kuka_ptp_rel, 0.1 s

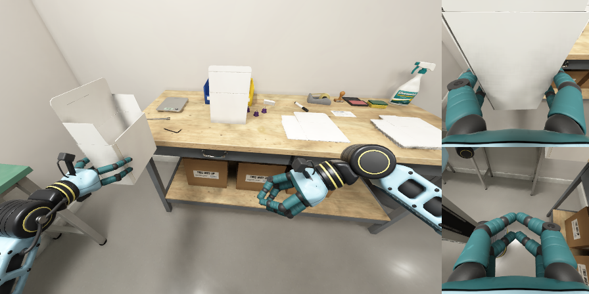R joints 25 68 -19 132 117 -71 43, 345 -117 141, -6 79 -61, 100 8 0, 0, tips 19 -5 130, 19 8 131, -19 6 130, -19 -6 130. L joints -21 30 31 137 -134 51 -92, 488 360 130, 95 -10 -31, -11 -99 0, 111, tips 19 64 132, 19 -63 132, -19 -58 132, -19 59 132. Torso joints 671. Base. Head 0 40. Camera 139 -1 496, 76 0 -64, 0 -100 0

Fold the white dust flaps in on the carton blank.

R: PTP_REL {A1 0.09, A2 -0.14, A3 -0.12, A4 -0.25, A5 -0.03, A6 -0.13, A7 -0.11}
L: PTP_REL {A1 0.22, A2 0.08, A3 -0.25, A4 -0.14, A5 -0.20, A6 0.05, A7 0.11}
L: GRIP(95.7)
SET_base({forward -0.3, left 0.2, turn_left 0.01})
